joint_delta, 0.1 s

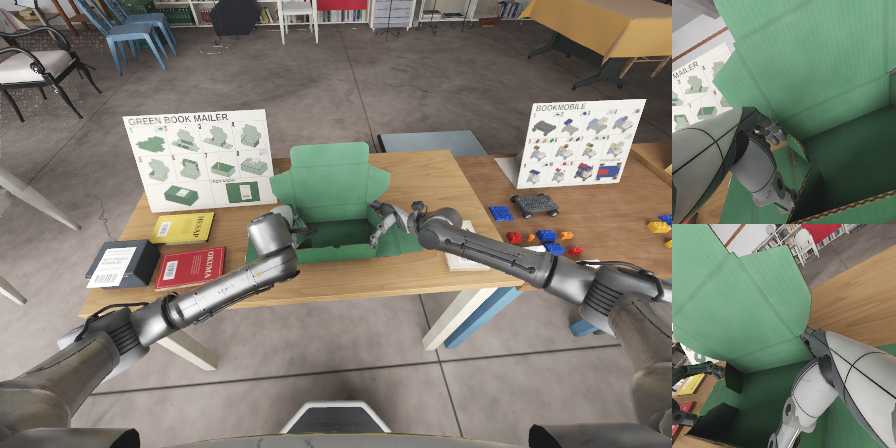R joints 36 46 -61 96 75 -16 64, 638 -80 59, -16 90 -41, 97 6 -23, 104, tips 6 -40 114, 25 143 111, 6 143 112, -11 143 109. L joints 27 31 -54 108 -2 -76 83, 618 113 55, 18 -15 -97, -97 -22 -14, 81, tips 11 -2 134, 24 -99 135, 6 -100 135, -12 -100 131. Torso joints 787. Base. Head 0 50. Camera 130 -1 681, 64 0 -77, -1 -100 0

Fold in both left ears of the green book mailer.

R493496499495499517484500t500502502i500499500m500500500r500499500 L524463478470477479515500t500499500i502500501m500499501r500500500 T498 B500500500 E499500
